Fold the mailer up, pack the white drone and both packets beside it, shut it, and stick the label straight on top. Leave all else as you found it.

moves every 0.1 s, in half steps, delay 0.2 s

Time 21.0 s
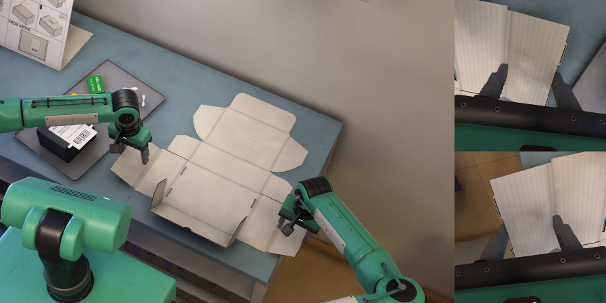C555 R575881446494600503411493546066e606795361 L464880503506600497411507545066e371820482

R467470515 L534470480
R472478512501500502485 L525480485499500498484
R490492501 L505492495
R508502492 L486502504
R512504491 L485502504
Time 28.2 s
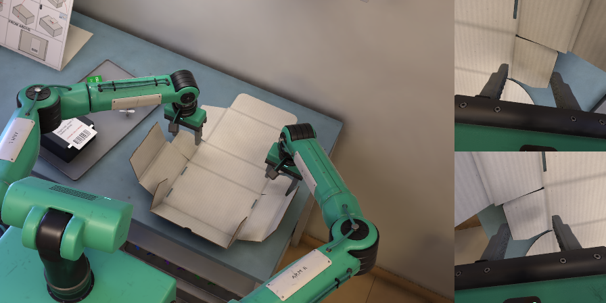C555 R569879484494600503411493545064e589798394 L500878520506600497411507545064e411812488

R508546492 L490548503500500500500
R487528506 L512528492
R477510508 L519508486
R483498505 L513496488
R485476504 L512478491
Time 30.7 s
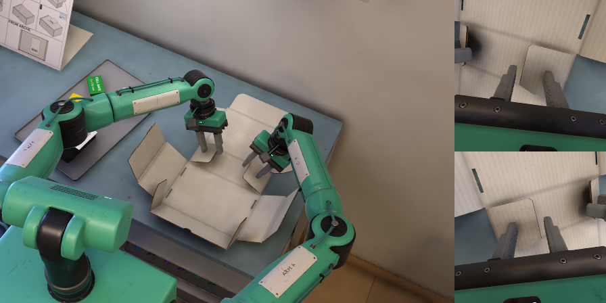C555 R551879492459591496420467549040e580810403 L519878510520592465412533535041e426820483

R559500482470486465465 L450498536511514547469
R539504489479490475500 L466504526508510531500
hold
hold
hold
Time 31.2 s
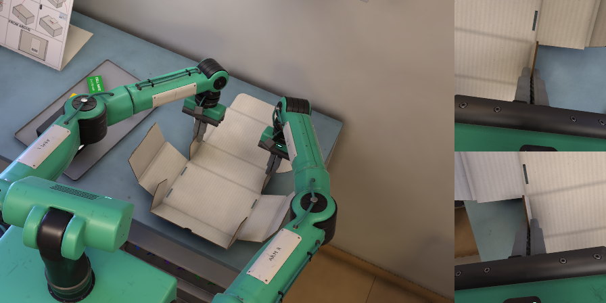C555 R563876488484595472411498546002e570803413 L508875517487594470411501545003e439811480

L496498499
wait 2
R499494490512500491500e526480481 L492494494515500496500
R495486483527500484500 L490488486530500488500
R494482477536500480500 L485484481538500481500e402486537
R493484475538500479500 L484484479540500481500
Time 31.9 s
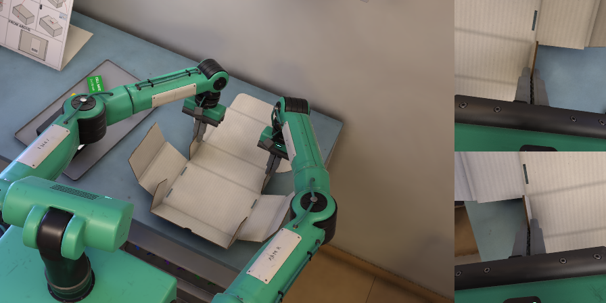C555 R562876488485595472411499545002e572801411 L508875517486595471411501545002e437811481

R493486475539500477500 L484486479542500480500
R493488475541500476500 L484490478542500480500
R493490473541500476500 L484492478542500480500
R493492473541502476500 L483494476544500480500
R493496473541502476500 L483498476544500480500
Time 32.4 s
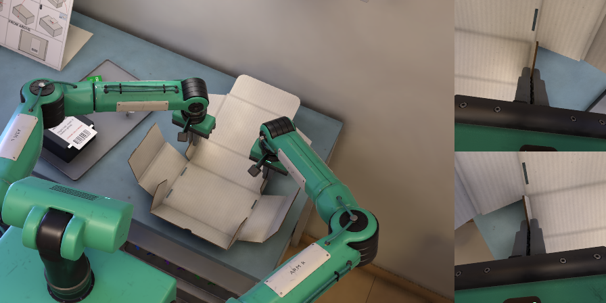C555 R560873482504600509411499545002e589791395 L505872511505600508411501545002e412808488

R491498474541502476500 L481502476542498480500
R487504468531502483500 L479508470534498487500
R483510459514502492500 L475516461e481508499
R481520451 L471524456e485512498
R477528446 L469534448e487516497
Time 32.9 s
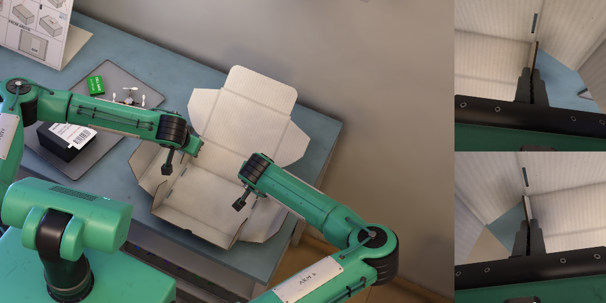C555 R557872477520589540411500545002e596788384 L502871506521589540411501546002e399809489

R477542444 L467546447e491522496
R479550446492502502525 L468554451e493526496
R487544460 L477548467493498506500e495524495
R493524481 L486534485
L493524496
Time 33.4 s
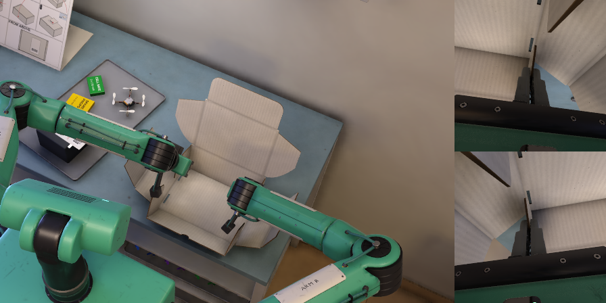C555 R551875466523586546410500544003e598792381 L497874494524586546411500546003e395811489

hold
R496482495
R492458486500502500540
R489440476499508504540
R488436470498520509539
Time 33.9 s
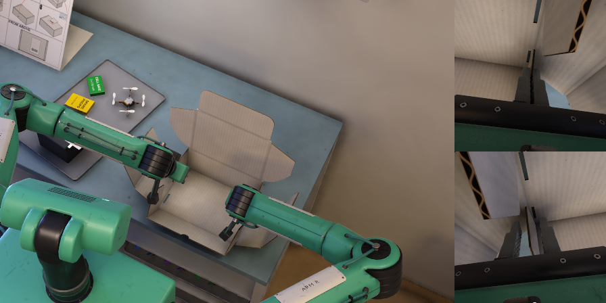C555 R549879461522587543411500545028e598793380 L495877491523586545411500546002e395813488

R492444471497532511500
R495456472496542516500
R496464476496548518500
R496468476495550518500
R496470476495552518500e501490498
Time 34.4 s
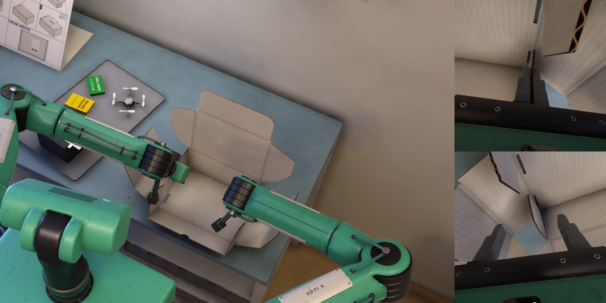C555 R548866455523589538420495560079e600787376 L495877491523586545411500546002e395813488

R496470478497552519500e501488496
R496472478497550519500
R494474477495550518500
R492484477495550518500
R488494480496550518500
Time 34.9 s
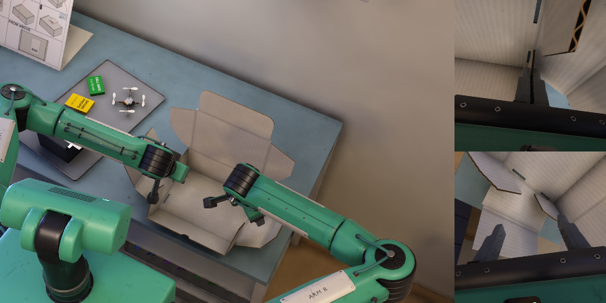C555 R546857448521595524461486591079e601785375 L495877491523586545411500546002e395813488

R485508481497552519500
R481518482495552520500
R479524483495550520500
R479524485496550518500
R480522487496544516500e500516500
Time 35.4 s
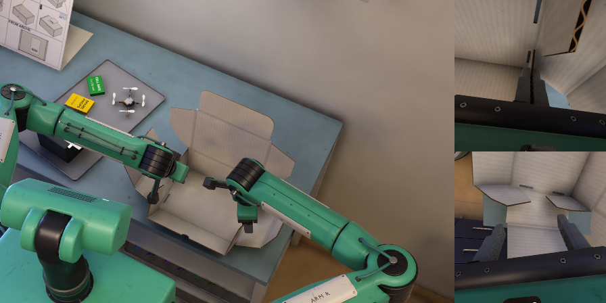C555 R543857443513598512509487599079e602788374 L495877491523586545411500546002e395813488

R485518490497536513500
R490510492498522509500
R495504497499510504500
hold
hold
